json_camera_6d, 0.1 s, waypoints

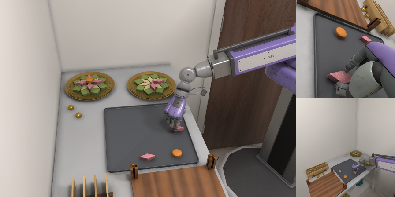R 125 123 1320, -1 79 61, -46 54 -70, 6, tips 15 30 122, 16 66 123, 6 35 85, -9 31 77, -18 32 69. Camera 1753, 2 -79 -61
{"arm": {"position": [0.125, 0.123, 1.320], "rotation": [0.889, 0.292, -0.354, -0.458, 0.542, -0.705], "gripper": 0.006, "thumb": [0.015, 0.030, 0.122], "index": [0.016, 0.066, 0.123], "middle": [0.006, 0.035, 0.085], "ring": [-0.009, 0.031, 0.077], "little": [-0.018, 0.032, 0.069]}}

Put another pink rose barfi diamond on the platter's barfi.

{"arm": {"position": [0.124, 0.113, 1.314], "rotation": [0.889, 0.291, -0.354, -0.458, 0.541, -0.705], "gripper": 0.000, "thumb": [0.016, 0.038, 0.119], "index": [0.016, 0.059, 0.122], "middle": [0.006, 0.034, 0.082], "ring": [-0.009, 0.030, 0.075], "little": [-0.016, 0.031, 0.066]}}
